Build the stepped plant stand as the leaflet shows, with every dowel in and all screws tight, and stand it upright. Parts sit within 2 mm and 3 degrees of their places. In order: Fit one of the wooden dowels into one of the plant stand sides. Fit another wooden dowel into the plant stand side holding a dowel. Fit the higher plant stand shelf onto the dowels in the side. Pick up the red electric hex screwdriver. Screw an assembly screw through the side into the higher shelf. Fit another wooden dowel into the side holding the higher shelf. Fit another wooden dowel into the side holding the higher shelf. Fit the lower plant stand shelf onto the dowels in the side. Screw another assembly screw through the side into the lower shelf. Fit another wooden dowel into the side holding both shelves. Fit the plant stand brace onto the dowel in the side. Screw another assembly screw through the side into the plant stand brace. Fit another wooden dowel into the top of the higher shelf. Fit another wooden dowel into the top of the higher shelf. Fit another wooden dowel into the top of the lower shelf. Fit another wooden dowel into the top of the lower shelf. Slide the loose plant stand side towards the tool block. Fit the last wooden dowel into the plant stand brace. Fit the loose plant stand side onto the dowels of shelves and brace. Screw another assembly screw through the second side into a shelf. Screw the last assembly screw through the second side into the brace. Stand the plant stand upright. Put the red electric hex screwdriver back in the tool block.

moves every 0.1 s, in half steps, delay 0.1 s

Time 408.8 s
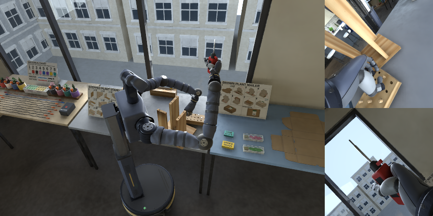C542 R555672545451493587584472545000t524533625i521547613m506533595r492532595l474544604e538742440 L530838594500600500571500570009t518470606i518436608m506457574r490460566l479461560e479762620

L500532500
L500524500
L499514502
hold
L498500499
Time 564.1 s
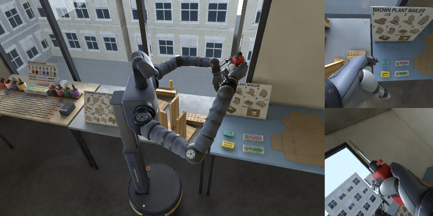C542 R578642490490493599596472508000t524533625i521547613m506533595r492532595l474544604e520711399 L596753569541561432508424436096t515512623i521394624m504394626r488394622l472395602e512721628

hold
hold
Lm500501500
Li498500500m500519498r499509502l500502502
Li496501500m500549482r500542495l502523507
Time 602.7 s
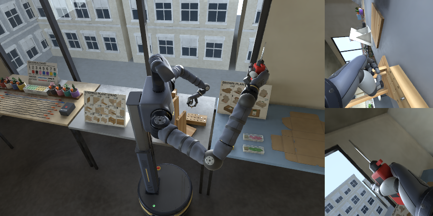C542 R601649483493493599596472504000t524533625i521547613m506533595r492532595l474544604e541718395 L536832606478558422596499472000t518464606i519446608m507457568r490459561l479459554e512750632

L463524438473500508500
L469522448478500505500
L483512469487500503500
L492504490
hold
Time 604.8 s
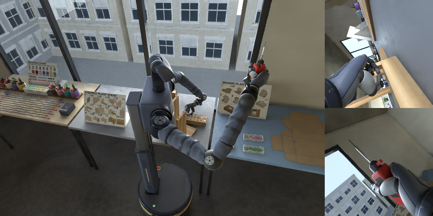C542 R601649483493493599596472504000t524533625i521547613m506533595r492532595l474544604e541718395 L529841593476542413596500473000t518464606i519446608m507457568r490459561l479459554e513759627

hold
hold
hold
Lt500499500i500501499
Lt500501500i500501500
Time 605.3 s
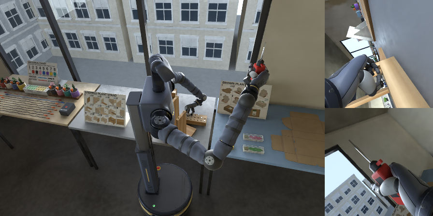C542 R601649483493493599596472504000t524533625i521547613m506533595r492532595l474544604e541718395 L529842593476542413596500473000t518464606i519446608m507457568r490459561l479459554e513760626

Lt500502500i500498500
Lt500503500i500497500
Lt500504500i499495500
Lt500506500i499491500m500500502r500500502l500500502
Lt500503500
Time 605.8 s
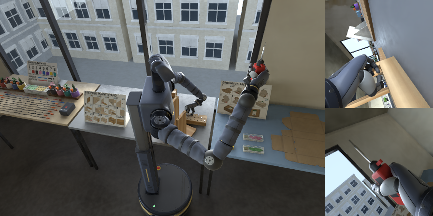C542 R601649483493493599596472504000t524533625i521547613m506533595r492532595l474544604e541718395 L529842593476542413596500473003t518468606i518443608m507457568r490459561l479460554e513760626

Ll500500503
Lm499500504r500500502
Lr500500502
Lm500500504r500500502l500501501
Lr500500502
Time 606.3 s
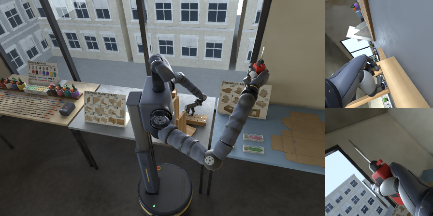C542 R601649483493493599596472504000t524533625i521547613m506533595r492532595l474544604e541718395 L529842593476542413596500473008t518470606i518436608m506457573r490459564l479460558e513760626

Ll500501501
Lr500501501
Ll500500501
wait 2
L502484511
L505470522
L506464526
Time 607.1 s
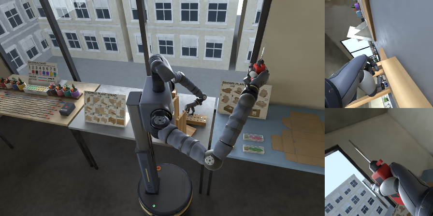C542 R601649483493493599596472504000t524533625i521547613m506533595r492532595l474544604e541718395 L529838595476542413596500473008t518470606i518436608m507457574r490460566l478461559e513757628

L505466524
L503478515
hold
L500500500
hold
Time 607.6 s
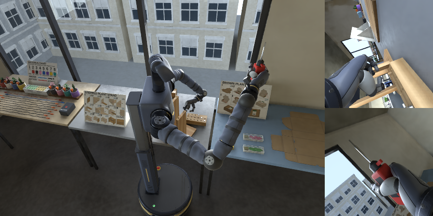C542 R601649483493493599596472504000t524533625i521547613m506533595r492532595l474544604e541718395 L530834598476542413596500473008t518470606i518436608m507457574r490460566l478461559e512754630

hold
hold
L511486513510494502500
L525472524521486505500
L535466527527482506500
L536466521529480509500
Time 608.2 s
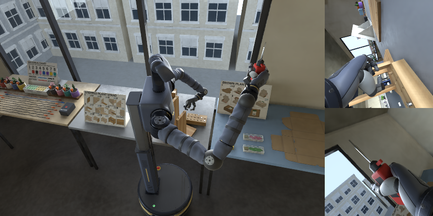C542 R601649483493493599596472504000t524533625i521547613m506533595r492532595l474544604e541718395 L533831601479549415597503478008t518470606i518436608m507457574r490460566l478461559e512752631

L536470515531478509500
L535474508531478507500
L531480501530478505500
L528484496530476505500
L523490491529476507500
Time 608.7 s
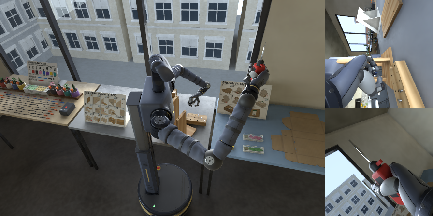C542 R601649483493493599596472504000t524533625i521547613m506533595r492532595l474544604e541718395 L544825605492572431599514503008t518470606i518436608m507457574r490460566l478461559e512744635

L517494488529476507500
L512500484529476507500
L507502481530476505500
L499506479530476505500
L493510478529476507500
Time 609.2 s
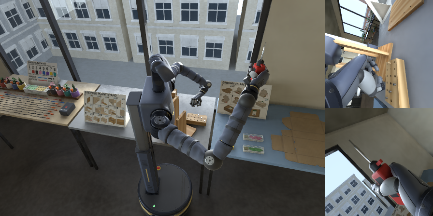C542 R601649483493493599596472504000t524533625i521547613m506533595r492532595l474544604e541718395 L548825602500588453595515529008t518470606i518436608m507457574r490460566l478461559e510740637

L485514478527476506500
L478518478528476504500
L470522479528476504500
L462524479527474506500
L451526480527474506500
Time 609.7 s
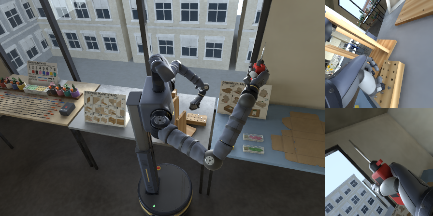C542 R601649483493493599596472504000t524533625i521547613m506533595r492532595l474544604e541718395 L543830597503598478584509553008t518470606i518436608m507457574r490460566l478461559e507737639

L446528483527474506500
L445526487523478505500
L455522491518482504500
L472512496510490502500
hold
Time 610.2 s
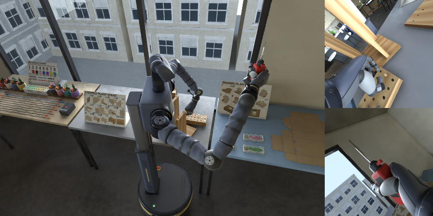C542 R601649483493493599596472504000t524533625i521547613m506533595r492532595l474544604e541718395 L530837594500600499572500570008t518470606i518436608m507457574r490460566l478461559e504735640

hold
L500500500
hold
hold
L500516502
L501530502
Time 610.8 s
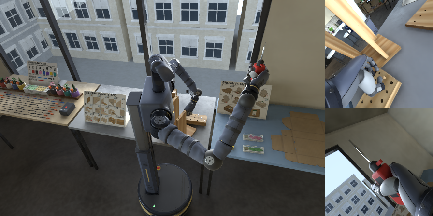C542 R601649483493493599596472504000t524533625i521547613m506533595r492532595l474544604e541718395 L529838594500600500572500570008t518470606i518436608m507457574r490460566l478461559e504736640

L501532502
L500524500
L500514500
hold
hold
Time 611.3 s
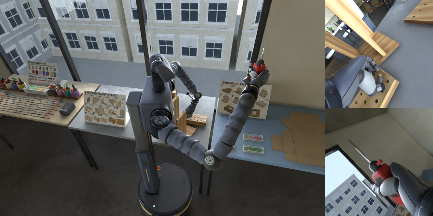C542 R601649483493493599596472504000t524533625i521547613m506533595r492532595l474544604e541718395 L530844594500600500572500570008t518470606i518436608m507457574r490460566l478461559e505740638

hold
Lt500496500i500505499
Lt500495500
Li501505500
Li501505500
Li501505500
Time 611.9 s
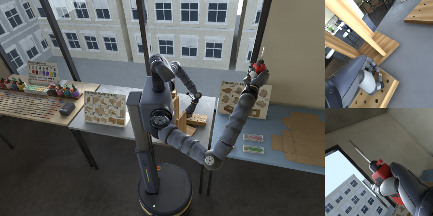C542 R601649483493493599596472504000t524533625i521547613m506533595r492532595l474544604e541718395 L530844594500600500572500570001t518465606i519442608m507457574r490460566l478461559e505740638

Lt500499500i500505500
Lt500498500i500505500
Lt500499500i499500500
Lt500499499i500501499m500500499
Lt501498498i501503498m500500497r500500497l501500498
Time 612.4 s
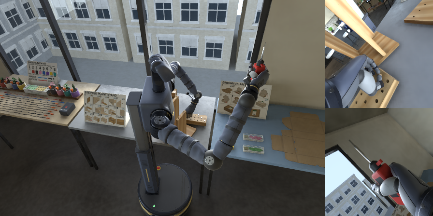C542 R601649483493493599596472504000t524533625i521547613m506533595r492532595l474544604e541718395 L530844594500600500572500570000t518464606i519445608m507457574r490460566l478461559e505740638

hold
Lt500497499i501504498m500500497r500500497l501500497
Lm500500497r500500497
Lm500500497r500500497l500500498
Lt500498499i500502499m500500497r500500497l500500498
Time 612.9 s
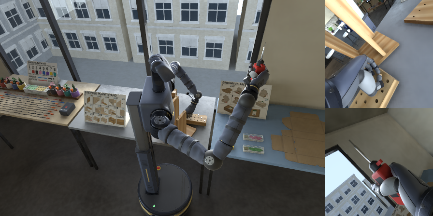C542 R601649483493493599596472504000t524533625i521547613m506533595r492532595l474544604e541718395 L530844594500600500572500570000t517464606i519446608m507457569r490460561l479460556e505740638

L498496500m500500497r500499498l500499498
L498484500m500499499
L500468500r500498500
L500450500
L502436500
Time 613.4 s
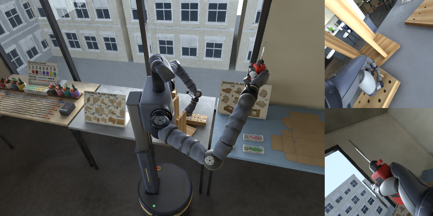C542 R601649483493493599596472504000t524533625i521547613m506533595r492532595l474544604e541718395 L530837594500600500572500570000t517464606i519446608m507456567r490459560l479459554e504735640

L518424494500498500500
L534416485500496500500
L548414478500494500500
L557416476500494500500t500497499i500503499l500500501
L559416477500494500500
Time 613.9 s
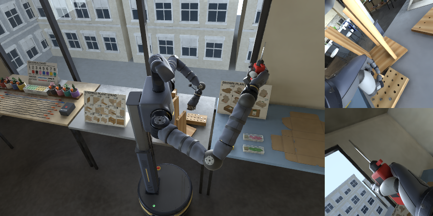C542 R601649483493493599596472504000t524533625i521547613m506533595r492532595l474544604e541718395 L540815590500600500569500573000t517464606i519446608m507456567r490458560l479459554e503727641

L557416476500494500500t501496499i501504498m500500499r499500499l500500499
L557416476500494502500i501505497m500500498r499500498
L557416476500494502500t501495498m500500497l500499498
L559416477500494500500r500499498l500499498
L559416477500494500500e538508488
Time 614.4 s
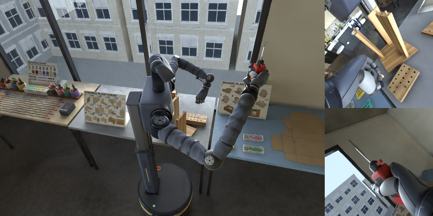C542 R601649483493493599596472504000t524533625i521547613m506533595r492532595l474544604e541718395 L555792584500600500565500576000t518464606i519446608m507456565r490458558l478459553e509729640

L559416477500494500500
L557418476500492500500
L548430480500494500500
L537444484500496500500t500496498i501504498
L519470490l501500501
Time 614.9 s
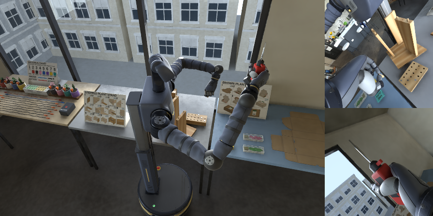C542 R601649483493493599596472504000t524533625i521547613m506533595r492532595l474544604e541718395 L569772578500600500560500580000t518464606i519446608m507456564r490458557l478458552e521731635

L505490497t500497499i500503499m500500502r500501501l501501501
Li500503498r500501502l501501502
Lm500500503r500501502
Lr500500502
R500490500e500490500 L500490500e500490500
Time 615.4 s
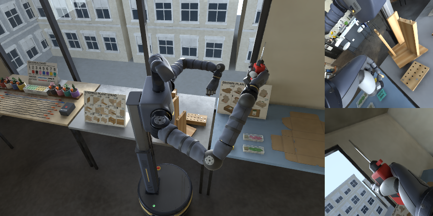C542 R601649483493493599596472504000t524533625i521547613m506533595r492532595l474544604e541718395 L570771578500600500560500580000t517464607i519446608m507456567r490459560l479459554e521731635

R500472500e500474500 L500474500e500474500
R498456500e500458500 L498458500e500460500
R496448501e502452500 L498450500e500454500
R496444501e501448502 L498446501e500452500
R496448501e502450500 L498450501e500454500
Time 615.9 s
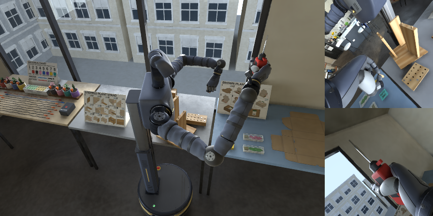C542 R601638483493493599596472504000t524533625i521547613m506533595r492532595l474544604e541708395 L570760578500600500560500580000t517464607i519446608m507456567r490458560l479459554e522721635

R498458500e499456498 L498460500e500456500
R500474500e497470497 L500476500e500466500
Re500486500 L500490500
hold
hold
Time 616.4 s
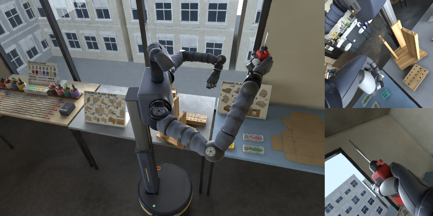C542 R601632483493493600596472505000t524533625i521547613m506533595r492532595l474544604e541702395 L570754578500600500560500580000t517464607i519446608m507456567r490458560l479459554e522714635

hold
hold
B499500502
B495500509
B488500521
R493496504 B481499534
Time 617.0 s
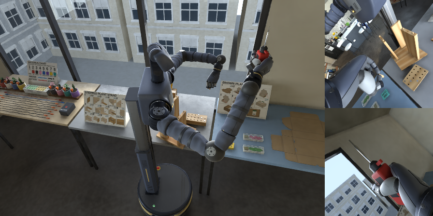C542 R601633484492493599596472506000t524533625i521547613m506533595r492532595l474544604e541702397 L568754580500600500559500581000t517464607i519446608m507456567r490458560l479459554e516714637

R487494509 L490498506 B474499546
B468498555
L490498505 B463498563
R493496502 B460497569
B457497573
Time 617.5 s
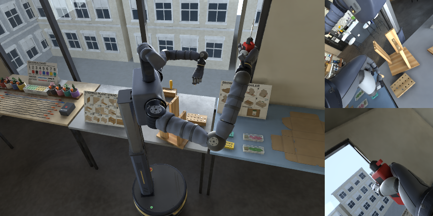C542 R586632513472493596593472525000t524533625i521547613m506533595r492532595l474544604e546701416 L535754599500600500542500591000t517464607i519446608m507456567r490458560l479459554e469714644

R497498496 B456497576
B455497576
B456497576
B459497572
B462497566
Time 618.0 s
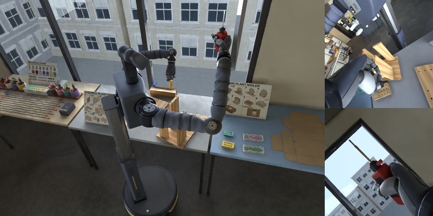C542 R555632545446493584582472550000t524533625i521547613m506533595r492532595l474544604e544701441 L482754613500600500515500599000t517464607i519446608m507456567r490458560l479459554e406714638

B466498557
B471498547
R508500493 B478499537
L506500498 B485499525
B492499513
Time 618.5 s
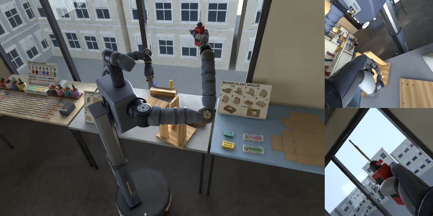C542 R530632560432493573571472564000t524533625i521547613m506533595r492532595l474544604e540701454 L445754614500600500496500600000t517464607i519446608m507456567r490458560l479459554e371714626

R510502500 L508500501
hold
hold
hold
hold
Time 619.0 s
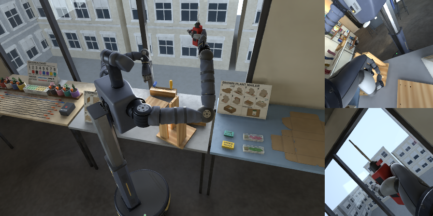C542 R530633561431493572570472565000t524533625i521547613m506533595r492532595l474544604e540702455 L444754614500600500495500600000t517464607i519446608m507456567r490458560l479459554e370714626

hold
hold
hold
hold
hold
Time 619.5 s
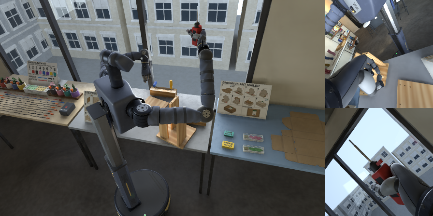C542 R529632561431493572570472565000t524533625i521547613m506533595r492532595l474544604e540702455 L444754614500600500495500600000t517464607i519446608m507456567r490458560l479459554e370714626

L511506467500502500500 B500500500
L524514435500504500500
L534518415500506500500
L540520406500508500500
L542520402500512500500
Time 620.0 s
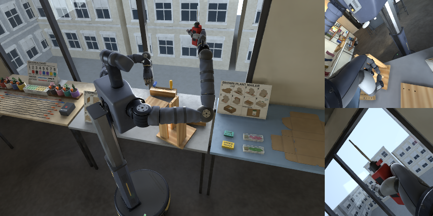C542 R529632561431493572570472565000t524533625i521547613m506533595r492532595l474544604e540702455 L449757600500600500498500600000t517464607i519446608m507456567r490458560l479459554e377719626

L540520403500516500500
L539520404499520498500
L539520404499522498500
L539520404500520500500
L539520404500516500500
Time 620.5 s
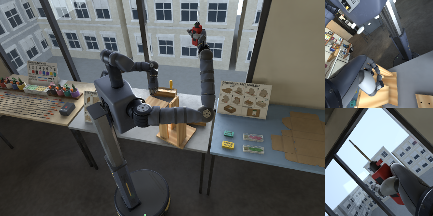C542 R529632561431493572570472565000t524533625i521547613m506533595r492532595l474544604e540701455 L461763574499600500515500599000t517464607i519446608m507456567r490458560l479459554e399730624

L540520403499514498500
L540520406499512498500
L532518419499508498500
L524514438499506498500
L511508464i501504498
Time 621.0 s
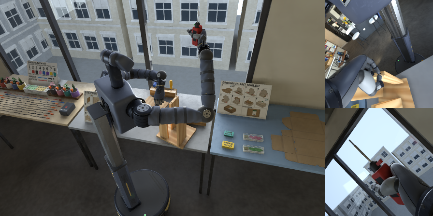C542 R530632561431493572570472565000t524533625i521547613m506533595r492532595l474544604e540701455 L471768550499600500526500597000t517464607i519446608m507456567r490458560l479459554e419737616

Li501503498
L497500500l500500501
hold
hold
hold
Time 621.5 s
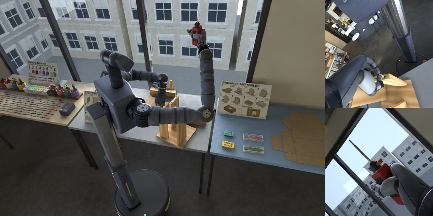C542 R529632561431493572570472565000t524533625i521547613m506533595r492532595l474544604e540702455 L472769547500600499527500596000t517464607i519446608m507456568r490458560l478460555e420738615

L500502500
L500506500497500502500
L500508500494500502500
L500506500
hold
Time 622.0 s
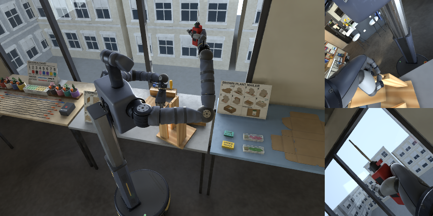C542 R530632561431493572570472565000t524533625i521547613m506533595r492532595l474544604e540702455 L472770547499600497527503596000t517464607i519446608m507456568r490458560l478459555e420739615

L498500501498500501500
hold
L499500498500500500500
hold
L497504500
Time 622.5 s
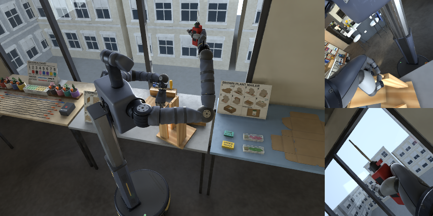C542 R530632561431493572570472565000t524533625i521547613m506533595r492532595l474544604e540702455 L472771547499600496527504596000t517464607i519446608m507456568r490458560l478459555e419739615

L498508501
hold
hold
hold
Lt501494497i501506497
L498502501t502489494i502510494
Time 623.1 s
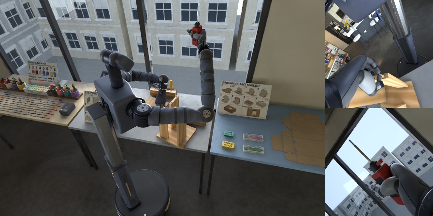C542 R530632561431493572570472565000t524533625i521547613m506533595r492532595l474544604e540702455 L472772547499600496527504596000t517464607i519446608m507456568r490458560l478459555e419739615

L498504501t503484491i503514491m500500498r500500498l500500498
L499504498i503514490m500500497l500499498
L499504498i503515490r500499497
Lt502484490m500500497l500499498
Lt502483489i504516488m500499498r500499498
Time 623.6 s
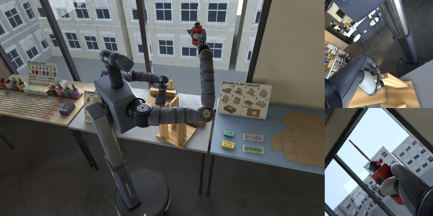C542 R529632561431493572570472565000t524533625i521547613m506533595r492532595l474544604e540702455 L472772547499600496527504596000t518464607i519446608m507456565r490458558l478459553e419740614

Lt502480487i504519486
Lt503476483i505522482
L498504501t504473480i506524479
L498510501t505471477i507526476
L498514501t505470475i507527474
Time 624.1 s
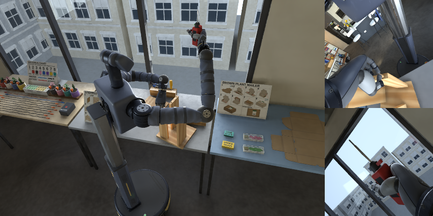C542 R529632561431493572570472565000t524533625i521547613m506533595r492532595l474544604e540702455 L472773547499600496527504596000t518463607i519446609m507455563r490457557l478458551e419740615

L498516501
L498520501r499499499
L498522501
L499522498t505472477
L499520498
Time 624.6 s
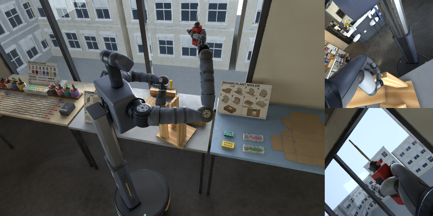C542 R529632561431493572570472565000t524533625i521547613m506533595r492532595l474544604e540702455 L472775547499600496527504596000t518461605i519444607m507455563r489457556l478458551e418741614

hold
L497518500
hold
Lt504476482i506526481
L497512500t501489494i502512494
L499508498t500501500i500500501
L497504500t500502500i500498500
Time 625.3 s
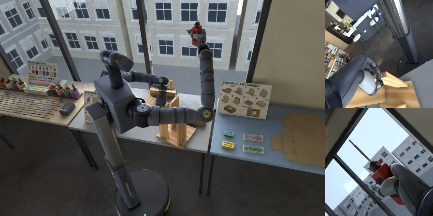C542 R529632561431493572570472565000t524533625i521547613m506533595r492532595l474544604e540702455 L472775547499600496527504596000t518462605i520445607m507455563r489457556l478458551e418741614

L497500500t500503500i499496500
L499496498t500504501i499495500
L499494498t500506501i499495500m500501504r500502503l501502502
L501488502t499504501m500501506r500501503l500501503
L501482504r500502506l501502505
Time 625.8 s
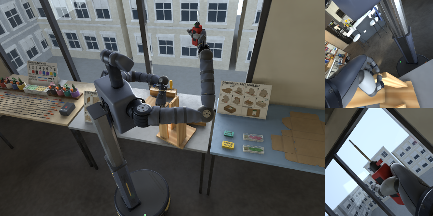C542 R529632561431493572570472565000t524533625i521547613m506533595r492532595l474544604e540701455 L472774547499600496527504596005t518467605i518439608m507455565r490458557l478459552e419740614

L501486504m499500506
Lm499500505
Lm499501505r500500502l500500502
Lm500500502r500500502
Lt500498500i500502500m500500502r500501504l501500503
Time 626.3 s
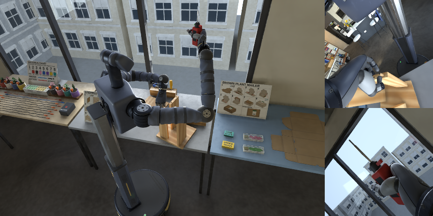C542 R529632561431493572570472565000t524533625i521547613m506533595r492532595l474544604e540701455 L472772548499600496527504596006t517469606i518438608m506457573r490459563l478461557e419739615

Lt500496500i500505500m500500501
hold
Lt500497500i500505500
Lt500498500i500505500
Li500505500
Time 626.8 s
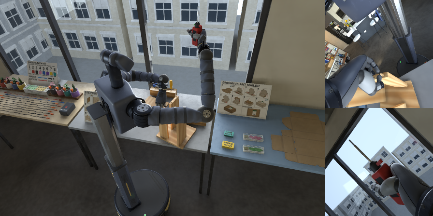C542 R530632561431493572570472565000t524533625i521547613m506533595r492532595l474544604e540701455 L472772548499600496527504596000t517465606i518443608m506457574r490460566l479461560e419739615

Lt500498501i501505500
Lt500498500i500504499
Lt500497500
Lt500496500i500502500
Lt500496500
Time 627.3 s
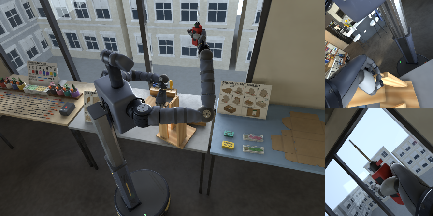C542 R530632561431493572570472565000t524533625i521547613m506533595r492532595l474544604e540701455 L472772548499600496527504596000t517462606i519448608m506457574r490460566l479461560e419739615

Lt500496500
Lt501497498i501504498m500500498r500500498l500500499
Lm500500497r500500497l500500497
L499502498m500500497
L499508498m500500497r500500497
L497512500m500500497l500499498
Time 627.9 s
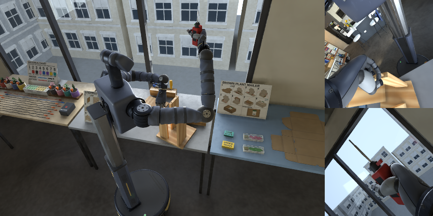C542 R530632561431493572570472565000t524533625i521547613m506533595r492532595l474544604e540701455 L472773548499600496527504596000t518460606i519449608m506457571r490460564l479461557e419740615

L498512501r500499498
L498516501t500498499m500499498r500499498
L498520501t502487492i502511493m500499500r500499499
L500524503t504476483i505520484m500499499r500499499l501500499
L498528504t505470476i506525478m500500497r500499498l501499498
